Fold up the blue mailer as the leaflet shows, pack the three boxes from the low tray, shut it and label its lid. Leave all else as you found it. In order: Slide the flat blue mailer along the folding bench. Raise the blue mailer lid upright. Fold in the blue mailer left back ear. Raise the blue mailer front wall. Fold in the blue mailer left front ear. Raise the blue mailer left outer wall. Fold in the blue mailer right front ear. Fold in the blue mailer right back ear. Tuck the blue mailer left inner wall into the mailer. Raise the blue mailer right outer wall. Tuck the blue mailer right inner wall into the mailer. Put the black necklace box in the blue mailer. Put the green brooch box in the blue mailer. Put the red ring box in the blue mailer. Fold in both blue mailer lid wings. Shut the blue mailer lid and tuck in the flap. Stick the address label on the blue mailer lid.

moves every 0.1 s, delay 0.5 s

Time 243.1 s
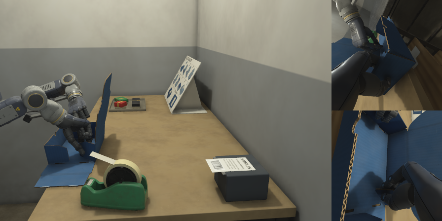C516 R431596475536590478545503589000t512537624i523549625m505549622r490542556l478542551e344579425 L417596524543589484495521598005t515450621i523429624m506431625r490457556l478458551e328582546

L499500497506500501500t501489495
Rt508543475m499484489 L499501498503500501500t501486494i500502500
R499504501500499500500
hold
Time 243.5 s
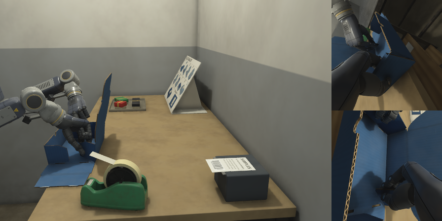C516 R431596475540589479545501589000t512537624i523549625m505549622r490542556l478542551e342580425 L417595525541591497494506600005t516450621i523429624m506431625r490457554l478458551e330581546

Lm499510497
R498504501 L499502499499500500500
R497505501500499498500 L499506499497500499500
R497506501501499496500 L499511500494500497500
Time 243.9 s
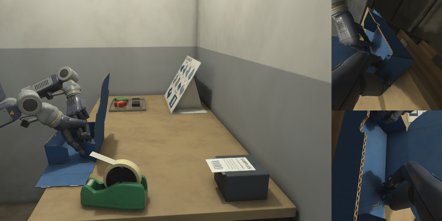C516 R431597475544587479545499589000t512538624i523549625m505549622r490542556l478542551e339582425 L417595524539592506494497600005t515451622i523430624m507432625r490457555l478458551e332580546

R497505501501499497500 L499515500494500498500
L499520500496500500500
L499524499
L499527499t502486494
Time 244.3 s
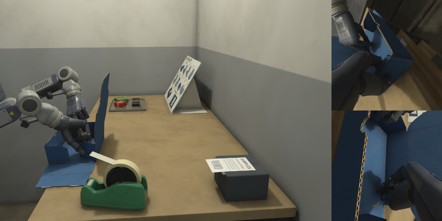C516 R431597475545587479545498589000t512537624i523549625m506549622r490542556l478542551e338582425 L417595524539592505494497600005t515451622i523430624m506432625r490457556l478458551e332580546

L499527500
L499525500
L499519500502499504500
L499513500
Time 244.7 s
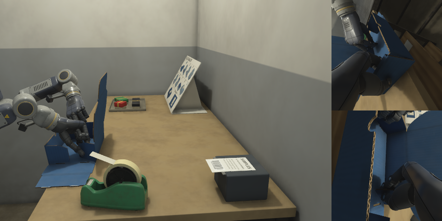C516 R431597474550584480544495589000t512538624i523549625m506549622r490542556l478542551e335583425 L417596524544590498494505600005t515452622i523431624m506433625r490456557l478458551e329582546

L499507500502500504500
L499502500
R499503502 L499501500501500501500m500509497
hold
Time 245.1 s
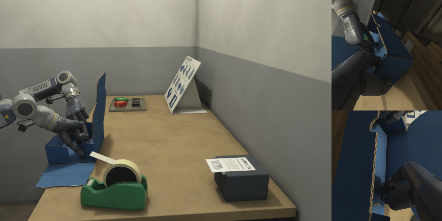C516 R430597474550584480544495590000t512538624i523549625m506549622r490542556l478542551e335583425 L417596524545589497494506600006t515453623i523431624m506434625r490456557l478458551e328582546

hold
R499499500500500500500
hold
Rt507542476i494479489m498483488
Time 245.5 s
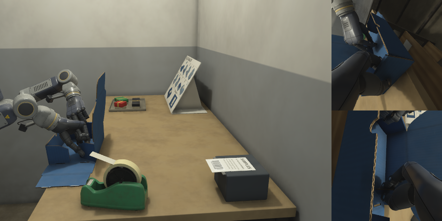C516 R431597474549585480544495589000t512538624i523549625m506549622r490542556l478542551e335583425 L417596524542591499494504600005t514452622i523431624m506433625r490456557l478458551e330582546

hold
R499499500500500500500
hold
hold
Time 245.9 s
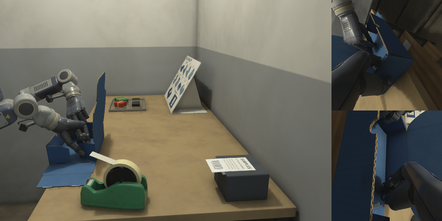C516 R431597474549585480545495589000t512538624i523549625m506549622r490542556l478542551e335583425 L417596524542591500494503600005t515452622i523431624m507433625r490456556l478458551e329582546

hold
Rt507541477i494480490 Lt502487494
Rt503521492i497490496m499491495 L499501499t501494498m500505499
Rt500499500i500501500m500499500 L499501498t500501500m500499500
Rt500499500i500502500m500502500 L499500498t500502500i500498500m500498500
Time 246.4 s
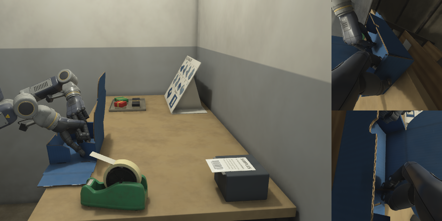C516 R431597474549585480545495589000t512538624i523549625m506549622r490542556l478542551e335583425 L417596524542591500494503600005t515452622i523431624m507433625r490456556l478458551e329582546

Rt500498500i500504501m499503500 L499500498t500502500i500496500m500497500
Rt500499499i500506501m500505500 L499500498t500503500i500495500m500496500
R499498499t501494499i501514501m500510501r500499502l500499502 L499497498t500515501i500490501m500492500r500502502l500501502
R495492499500499501500t503485499i501524499m500518502r500499504 L499486498t501527500i501489501m500492500r500501504l500501503
R492485497t503481500i501525499m500522502r500497505l501498505 L500474499t501524501i501493501m500496500r500502506l501502506
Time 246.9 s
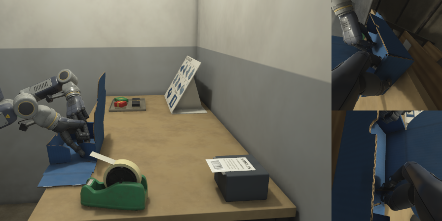C516 R431597474549585480545495589000t512535624i523549625m507550623r490542556l478542551e335583425 L417596524542591500494503600007t514454623i523431624m507432626r490456556l478458551e329582546

R491479495t502487500r500499506l501497504 L500466499t500513500i501500500m500502499r500501503l500501504
R490475493l501498505 L500465497500499501500i500504500m500503500r500500502l500500503
R486473486t501500500i500502500r500501503l500499504 L501473491499495504500i500506500r500500502l500500502
R481473479499499500500r500500502l500500502 L502484486498491506500i500506500
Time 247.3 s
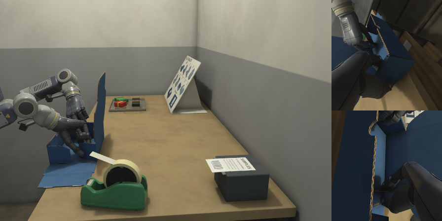C516 R431596474549585480545495589011t512530624i523556627m507558623r490542557l478542552e335583425 L417595523542591500494503600024t514463624i523422625m507426626r490458557l478459552e329582546

R476479472499495498500r500500502l500500501 L502492481497488508500r500500502
R473486467498491496500 L503497480497486510500r500500502l500500501
R473495466498488495500 L503499479497486510500
R474502467498485495500 L504499479497486510500
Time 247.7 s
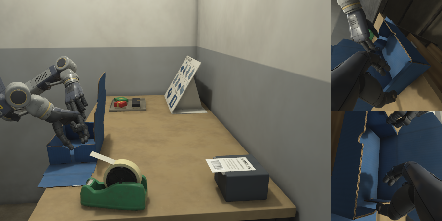C516 R427587472549585480544495590047t514515624i523577625m507577625r490540564l479539557e336583425 L417581522541591500492503600043t515481624i524421625m507425625r490459562l478460557e336579547

R475505468497484494500 L504499480497486510500r500501501
R475505468497484494500 L503499480497486510500l501501501
R475504468498484494500 L503499480497486509500r500501501
R476504469498484494500 L503502481497486509500
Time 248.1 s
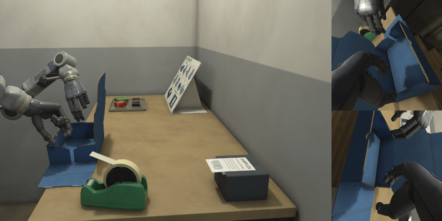C516 R416578459555582484535496594046t515516624i523577625m507577625r490540566l478539559e328585424 L418578514528596503473505596041t515481624i524425625m507426626r490459564l478460558e341576544

R478504473498486495500 L503514484498488508500
R483504478498489496500 L502527487498491506500
R490502488499494498500 L500538493498495503500
R496501496499498499500 L499542499499498501500
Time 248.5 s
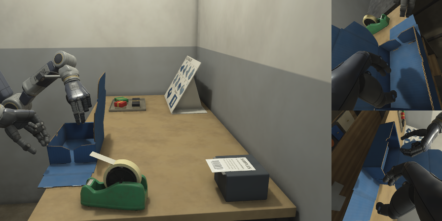C516 R405580445565576495511497599046t515516624i523577625m507577625r490540566l478539559e315587428 L420578504511599503452503588041t515481624i524426625m507426626r490460566l478461559e345574540

R499500500 L499534501
L499523501
L499516500
L499514500
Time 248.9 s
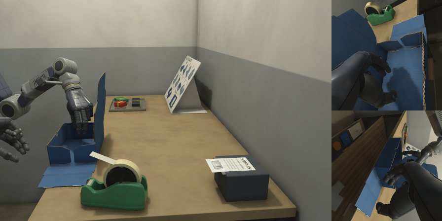C516 R397581434570571506492500600046t515516624i523577625m507577625r490540566l478539559e312587431 L421586497500600500438500578040t515481624i524426625m507426626r490460566l479461560e345574537

L498511501
Lt501499501
hold
L498512501t501495500i500502500m500502500r500500499l500500499
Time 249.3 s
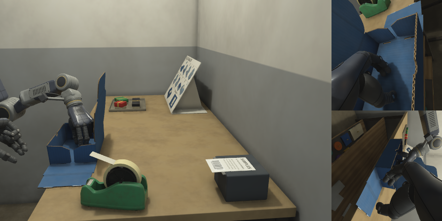C516 R397581434571571506491500600046t515516624i523577625m507577625r490540566l478539559e312587431 L421600497499600500437500578040t515481624i524426625m507426625r490460566l479461560e339578537

Lt501490499i499504500m499504499r500500497l500500497
Lt501488499i499505500m499505499l501500497
R500499500 Lm500503499r500500497
R499499500 Lt501491499i500504499m500499500r500500497l501499497
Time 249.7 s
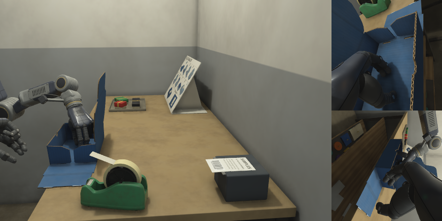C516 R397581434571571506491500600046t515516624i523577625m507577625r490540566l478539559e312587431 L421600497500600500437500578040t515482624i524426625m507427625r490460566l479461560e338578537

L498512501t501493499i500503499
Lt500495500i500501500m500497501r500500497
Lt500497500r500499498l500499499
Li500498501m500498501r500499500
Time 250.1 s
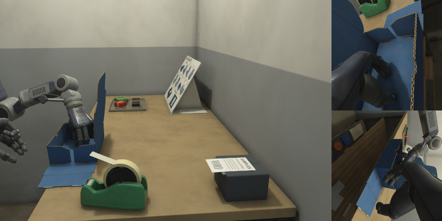C516 R397581434571571506491500600046t515516624i523577625m507577625r490540566l478539559e312587431 L421600497500600500437500578038t515481624i524426625m506431624r490460563l479461557e338578537

L498513500t500498500r500499501l500500501
L498515500m500498500r500500502l500501503
L498516500t500498500r500500502
R501500500 L498517501r500500502
Li500496501r500500502l500500501
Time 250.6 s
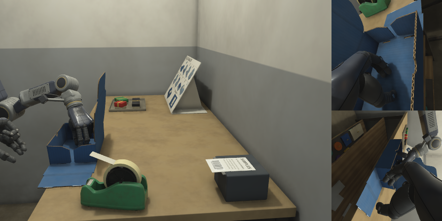C516 R397581434571571506491500600046t515516624i523577625m507577625r490540566l478539559e312587431 L421600497500600500437500578036t515481624i524430625m506429625r490459560l479459554e339578537

Lt500498501l500500501
Lt500497501
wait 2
R502514500501500495500 L498518500t500498500
R503529499501500489500
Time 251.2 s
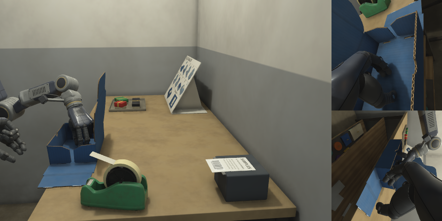C516 R396581434571570506491500600046t515516624i523577625m507577625r490540566l478539559e312587431 L421600497500600500437500578038t515481624i524430625m506427625r491459563l479460557e339578537

R503539499501500485500
R503544499502499483500 L497518501
R505544499501499484500
R508541499501500487500
R515532500500500492500
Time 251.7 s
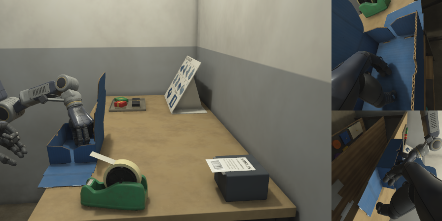C516 R397585434575566507491500600046t515516624i523577625m507577625r490540566l478539559e310587433 L421600497500600500437500578038t515482624i524431625m506427625r491459564l479460557e339578537

R523521502 Lt500497500i500497500
R526510503
R525501503
R516490502501500500500 Lt500493500i500499500m500502500r499500499l500500499
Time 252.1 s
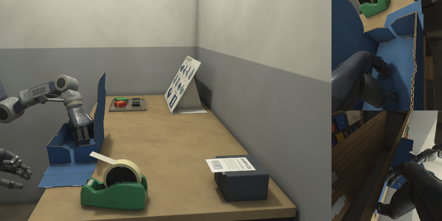C516 R399603433588546509490500600046t515516624i523577625m507577625r490540566l478539559e300585446 L421600497500600500437500578038t515481624i523430625m506427625r491459564l479460557e339578537

R506482501503500499500 Lt501489500i500500501m500503500r499500497l501500498
R503482501507500498500 Lt501488499i500501500m500504499
R504486502513500497500m499500501 Lm500503500r500500497l501499498
R504488501516500499500 Lt500492499i500501500m500500501r500499497l501499498
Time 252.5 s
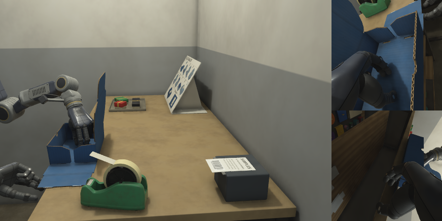C516 R408610434590542509490500600046t515516624i523577625m507577625r490540566l478539559e302586442 L421600497500600500437500578038t515481623i523430624m506427624r491459564l479460557e339578537

R503487502517500501500 L498518500t500494500i500500501m500498501l500500498
R502488505518498502500 Lt500496500i500499500l500499498
R502489507518497502500 Lt500496500m500497500l500499500
R501489510517496503500m499501500 Lt500497500i500497500r500500502l500500501
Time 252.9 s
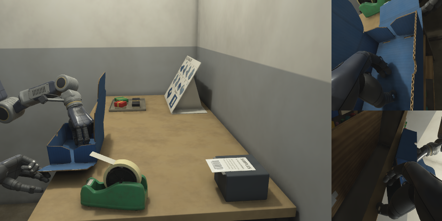C516 R411604435591539512490492599047t515516624i523577625m507578625r490540566l478539559e305586439 L421600498500600500437500578036t515480624i524429625m506430624r490459561l479460556e339578537

R501487514516495503500 Li500497501m500498501l500501502
R501485520514493503500 Li500498501r500500503l501501502
R501484524511493502500 Lt500494500i500499501m500500501r500500501
R501484525506494502500 Ll501500500
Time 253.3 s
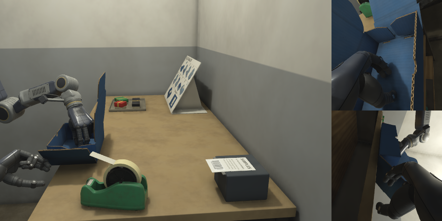C516 R412598437590535524488466593046t515516624i523577625m507577626r490540566l478539559e307587437 L421600497500600500437500578036t515481624i524430624m506429624r490459559l478459553e339578537

R501484525501494502500m500502500 Lt500495500m500499500r500500499l500500499
R501486523499496504500 Li500497501
R502488520499497506500 Lt500496501m500498501l500500501
R504491519498497510500m501499499 Lt500497501r500500501
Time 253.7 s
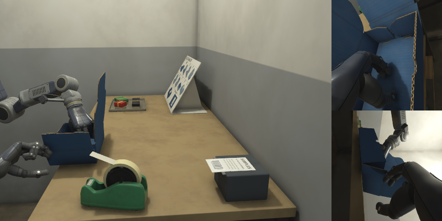C516 R412591444586532540482445582046t515516624i523577625m506576626r490540566l478539559e308587435 L421600497500600500437500578037t515481623i524430624m506429624r490459561l479460555e339578537

R506494520497496514500i501507501m501499500 Lm500498501r500500502
R508500520495496515500i502509501 Ll501500501
R510505520492495515500i502512501 Lt500498500r500500502l501501501
R511508517490495515500i503511502e522498478 Ll500501501
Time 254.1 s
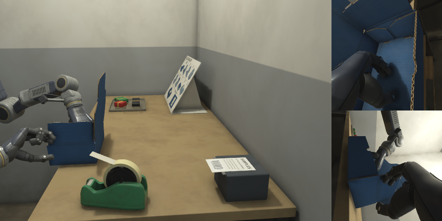C516 R412584455581535547480442579045t515516624i523573625m506578626r490540566l478539559e308587434 L421600497500600500437500578037t515481623i523430624m506429624r490459561l478460555e339578537

R511510512489496514500i502508501 Ll500500501
R510510508487497512500i502504501 Li500496501l500500501
R509508507486497509500i501500500 Lr500501501
R508506504484497507500i500498500
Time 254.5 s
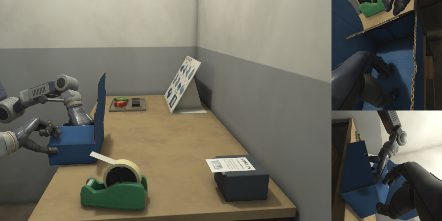C516 R414583462570553548486444581045t515516624i523574625m507577625r490540566l478539559e312587431 L421600497500600500437500578037t515481624i523430625m506429625r490459562l479460556e339578537

R507505502483498506500i499496500
R507506501483499505500i499495500
R507506501483499505500i499494500
R507506500483499505500i499494499
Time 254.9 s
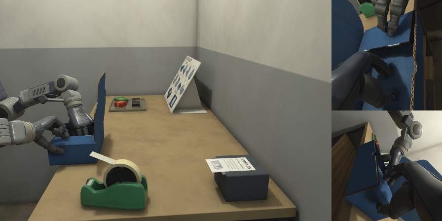C516 R417587467554573541491457590050t515516624i525584626m507577626r490540566l478539559e323585422 L421600497500600500437500578037t515481624i523430625m506429625r490459564l479461558e339578537

R507507499483499505500i499493499
R506510498482500504500
R505511497482500502500i499494499
R504510497485500501500
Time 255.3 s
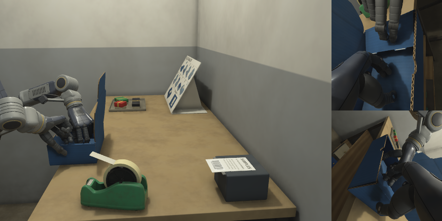C516 R419589468546586522491480597049t515516624i525582626m507577626r490540566l478539559e334582416 L421600497500600500437500578037t515481624i523430625m506428625r490460564l479461558e339578537

R504509498488501501500i499496500
R503506499493501500500
R501503500497500500500i500498500
R501501500i500499500
